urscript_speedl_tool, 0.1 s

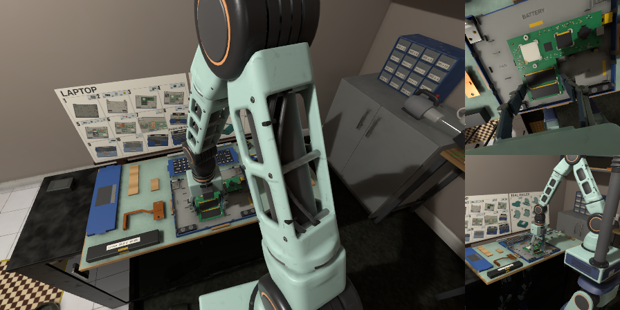R -80 643 369, 0 100 0, 96 -1 27, 85. Base. Camera 685, 0 72 69, 100 0 0

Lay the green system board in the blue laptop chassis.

speedl(in_tool([-0.001, 0.000, 0.014, 0.00, 0.00, 0.00]), a=5)
rq_move(116)
set_base([0.000, 0.000, 0.00])
